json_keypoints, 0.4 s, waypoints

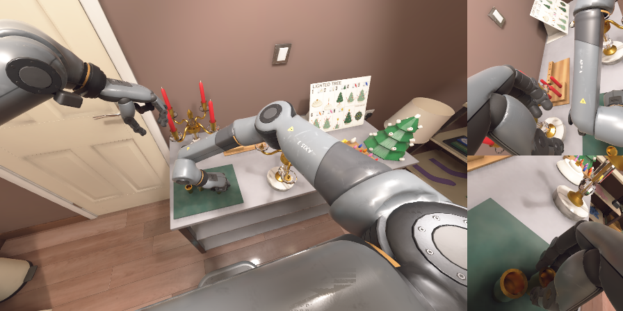R 472 -47 48, 1 -1 -100, 0 -100 1, 21, tips 17 27 123, 25 64 124, 6 66 125, -13 40 62. L 509 102 410, 2 -1 -100, -48 88 -1, 39, tips 17 -19 124, 26 -75 125, 6 -75 125, -13 -40 67. Base. Head -16 50. Camera 124 -21 683, 62 -18 -77, -27 -96 0
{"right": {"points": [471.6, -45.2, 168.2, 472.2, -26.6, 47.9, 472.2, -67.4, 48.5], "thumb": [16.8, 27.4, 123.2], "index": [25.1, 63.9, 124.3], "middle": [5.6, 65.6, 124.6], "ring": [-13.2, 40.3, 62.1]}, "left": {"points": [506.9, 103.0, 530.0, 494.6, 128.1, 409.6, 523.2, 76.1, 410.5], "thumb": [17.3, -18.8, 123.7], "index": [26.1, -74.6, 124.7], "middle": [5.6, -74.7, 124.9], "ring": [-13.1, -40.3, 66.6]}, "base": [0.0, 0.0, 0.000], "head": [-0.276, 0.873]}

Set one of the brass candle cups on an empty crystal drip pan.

{"right": {"points": [472.1, -44.9, 174.2, 472.3, -33.9, 54.0, 472.2, -60.0, 54.5], "thumb": [17.8, 39.3, 120.3], "index": [25.1, 58.1, 122.4], "middle": [5.6, 58.8, 121.8], "ring": [-13.2, 40.3, 59.1]}, "left": {"points": [507.2, 102.8, 530.1, 494.6, 127.2, 409.6, 523.3, 75.1, 410.7], "thumb": [17.3, -18.9, 123.7], "index": [26.2, -74.7, 124.7], "middle": [5.6, -74.8, 124.9], "ring": [-13.2, -40.5, 66.6]}, "head": [-0.278, 0.873]}
